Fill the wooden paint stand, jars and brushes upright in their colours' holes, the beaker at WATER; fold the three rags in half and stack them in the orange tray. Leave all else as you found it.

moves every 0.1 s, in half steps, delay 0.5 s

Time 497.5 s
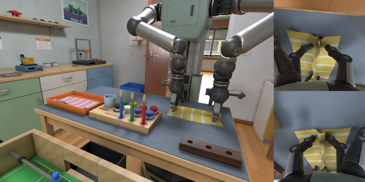C517 R551575426499600495545505589017t500481645i523602630m500516647r477603629e496471468 L591575404504600508455509411033t500525644i523397629m500475647r477399631e646458391

L494502493
Rm500500501 L497500495
Lt500508501
Rm500501501
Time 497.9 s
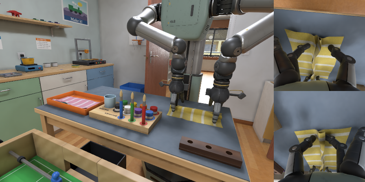C517 R551575426499600495545505589017t500481645i523602630m500516646r477603629e496471468 L590574403504600509455510411051t500535644i523397629m500466647r477399631e646457390

Lt500504501
Lt500503501
Lt500504501m500501500r500498498
R499500504502500500500 L500498502t500497501m500505500
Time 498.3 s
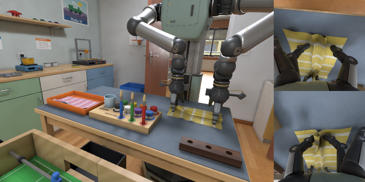C517 R551575426499600495545505589018t500481645i523602630m500516646r477603629e496471468 L590574402504600509455510411058t500541644i523397629m500466647r477399631e645457390

R501498504504500499500m500502501 L501494504498500500500t500493500
R501498504505500497500 L501488504495500503500t500489500m500505500r500498498
R501498504505500497500 L501486506493500504500t500499500
R499498504505500497500 L501488506493500504500t500495499i500503502m500511498r500499499
R501498506505500497500m500502500 L498492502491500504500t500498500i500500501m500502500r500498498
Rm500501500 L498496498491500504500t500495500
R500498502502500500500 L498500500493500504500t500498500i500498499m500498501r500497497
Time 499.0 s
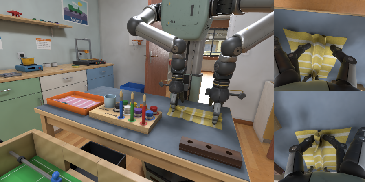C517 R551575426499600496545504589018t500481645i523602630m500516646r477603629e496471467 L590574402504600508455509411053t500539645i523397629m500469647r477399631e646457390

Rm500499500 L498502500493500504500t500494499i500501501m500508498r500498498
L500506500491500504500t500497500i500499500m500499500r500496496
L500508502r500496496
L500508502r500496496
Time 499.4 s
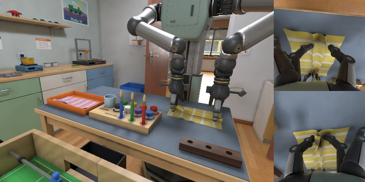C517 R551574427501600501545499589019t500481645i523602630m500518647r477603629e496471467 L590572402501600502455502411040t500533645i523399630m500476646r477400632e649456391

L500506502m500497500
L498506502m500499500
L498504502
L500504502
